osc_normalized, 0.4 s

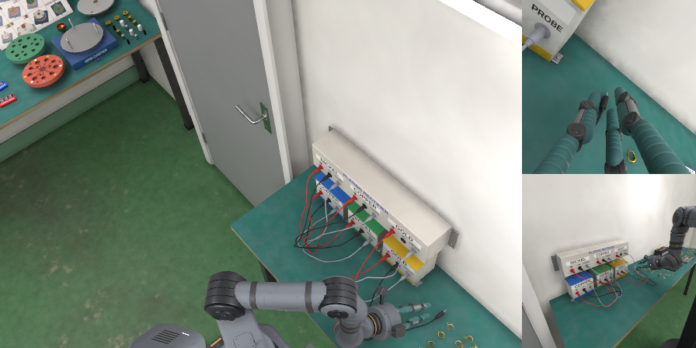R -57 -525 872, -19 -86 -47, -10 -46 88, 25. Base. Camera -430 100 2564, 53 -27 -80, -60 -79 -14

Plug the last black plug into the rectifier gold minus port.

[-0.100, -0.085, -0.172, 0.006, 0.008, -0.005, 0.61, 0.000, 0.000, 0.000]
